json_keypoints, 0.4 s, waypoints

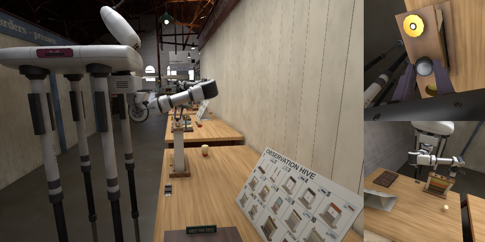R 433 333 337, -19 0 -98, 98 0 -19, 28. Base. Camera 415 -965 560, 4 98 -19, 100 -4 -3
{"arm": {"points": [455.9, 332.9, 454.7, 409.0, 333.4, 341.6, 456.5, 333.6, 332.3]}, "base": [0.0, 0.0, 0.000]}

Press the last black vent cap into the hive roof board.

{"arm": {"points": [456.8, 332.8, 451.2, 423.8, 333.4, 335.4, 443.6, 333.5, 331.5]}, "base": [-0.8, -0.2, 0.000]}
